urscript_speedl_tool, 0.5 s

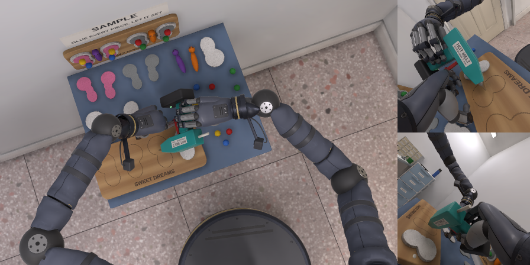R -41 1266 212, -72 69 1, -68 -70 -23, 22, tips 15 27 124, 20 64 125, 4 63 125, -12 62 121, -28 60 109. L -125 1344 198, 1 100 0, -94 1 -35, 29, tips 16 -16 107, 16 -77 107, 6 -43 74, -9 -40 66, -21 -39 59. Base. Camera 2164, 0 99 14, 100 0 0

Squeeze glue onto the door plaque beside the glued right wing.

speedl(in_tool([-0.001, -0.001, 0.001, 0.00, -0.01, -0.01]), a=5) # right
rq_move(237) # right
set_thumb([-0.001, -0.002, 0.002]) # right
set_index([0.002, 0.000, 0.000]) # right
set_middle([0.000, 0.000, 0.000]) # right
set_ring([0.000, 0.000, 0.000]) # right
set_little([0.000, 0.000, 0.000]) # right
speedl(in_tool([0.002, -0.014, -0.014, 0.00, 0.00, 0.00]), a=5) # left
rq_move(176) # left
set_thumb([0.000, 0.000, 0.000]) # left
set_index([0.001, -0.003, 0.000]) # left
set_middle([0.000, 0.000, 0.000]) # left
set_ring([0.000, 0.000, 0.000]) # left
set_little([0.000, 0.000, 0.000]) # left
set_base([0.000, 0.000, 0.000])
